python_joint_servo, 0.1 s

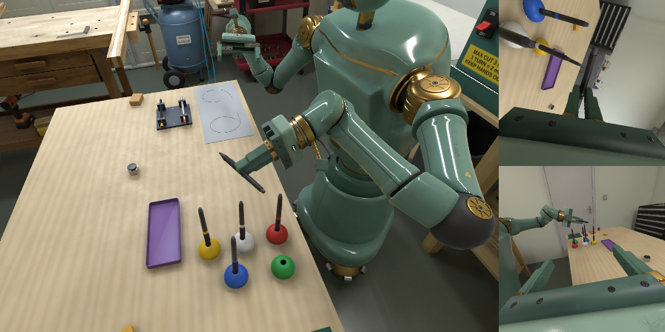R joints 28 30 32 136 -99 100 -61, 417 -227 226, 36 93 -7, 93 -35 13, 110. L joints 94 58 -66 138 60 -102 20, 586 223 212, 93 -1 -36, 36 8 93, 11. Torso joints 169. Camera 722 622 635, -25 -66 -70, -92 39 -4
right.servo_j([0.481, 0.515, 0.563, 2.372, -1.730, 1.740, -1.069])
right.gripper.move(0.110)
left.servo_j([1.644, 1.016, -1.148, 2.412, 1.049, -1.782, 0.344])
left.gripper.move(0.011)
torso.move(0.169)

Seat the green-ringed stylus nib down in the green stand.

right.servo_j([0.481, 0.516, 0.563, 2.372, -1.731, 1.740, -1.068])
left.servo_j([1.632, 1.174, -1.115, 2.424, 0.929, -1.535, 0.080])
left.gripper.move(0.000)
